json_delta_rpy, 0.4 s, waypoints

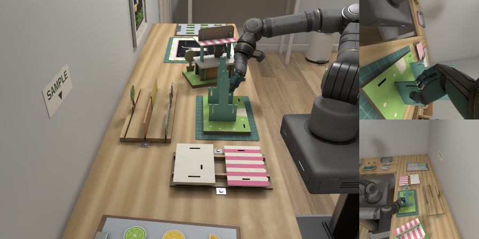R 346 -164 894, 50 10 -86, 5 99 14, 19, tips 13 24 104, 18 55 105, 4 55 105. Base. Camera 516 774 1385, 0 -84 -55, -100 1 -1

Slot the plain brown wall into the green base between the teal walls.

{"arm": {"position": {"x": -10.6, "y": -1.2, "z": 117.8}, "rotation": {"roll": 0.5, "pitch": 0.5, "yaw": -1.6}, "grip": 0.24, "thumb": {"thumb_x": 0.1, "thumb_y": -0.3, "thumb_z": 0.0}, "index": {"index_x": 0.0, "index_y": 0.2, "index_z": 0.0}, "middle": {"middle_x": 0.0, "middle_y": 0.2, "middle_z": 0.0}}, "base": {"forward": -0.1, "left": -0.1, "turn_left": 0.0}}
